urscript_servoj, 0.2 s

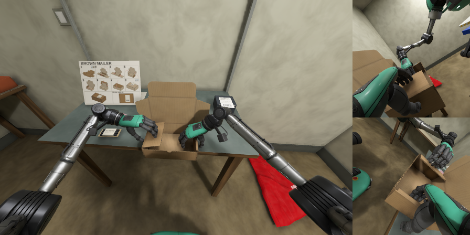R joints 47 28 -43 89 74 -79 -52, 491 -56 818, 1 -1 -100, 0 100 -1, 70, tips 15 4 125, 21 89 125, 4 89 125, -12 90 121, -28 90 109. L joints 34 31 -13 83 101 -92 -71, 479 149 884, -8 -51 -86, -1 86 -51, 60, tips 15 -9 124, 21 -85 125, 4 -84 125, -13 -85 122, -28 -87 109. Torso joints 239. Base. Camera 143 3 1299, 75 4 -66, 4 -100 -1
servoj([0.8211, 0.4813, -0.7487, 1.5529, 1.2846, -1.3818, -0.9127]) # right
rq_move(70) # right
set_thumb([0.015, 0.004, 0.125]) # right
set_index([0.021, 0.089, 0.125]) # right
set_middle([0.004, 0.089, 0.125]) # right
set_ring([-0.012, 0.090, 0.121]) # right
set_little([-0.028, 0.090, 0.109]) # right
servoj([0.5935, 0.5327, -0.2237, 1.4488, 1.7686, -1.5998, -1.2338]) # left
rq_move(96) # left
set_thumb([0.015, -0.009, 0.124]) # left
set_index([0.021, -0.085, 0.125]) # left
set_middle([0.004, -0.084, 0.125]) # left
set_ring([-0.013, -0.085, 0.122]) # left
set_little([-0.028, -0.087, 0.109]) # left
set_torso([0.239])
set_base([0.000, 0.000, 0.0000])

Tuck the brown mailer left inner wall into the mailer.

servoj([0.8269, 0.4694, -0.7698, 1.5260, 1.2626, -1.3863, -0.9092]) # right
rq_move(55) # right
set_thumb([0.015, 0.005, 0.125]) # right
set_middle([0.002, 0.101, 0.127]) # right
set_ring([-0.012, 0.091, 0.121]) # right
set_little([-0.028, 0.091, 0.108]) # right
servoj([0.6774, 0.5394, -0.3219, 1.4305, 1.6734, -1.6293, -1.1336]) # left
rq_move(95) # left
set_index([0.021, -0.084, 0.125]) # left
set_middle([0.004, -0.085, 0.125]) # left
set_ring([-0.013, -0.084, 0.121]) # left
set_little([-0.027, -0.087, 0.109]) # left
set_base([0.000, 0.000, 0.0003])
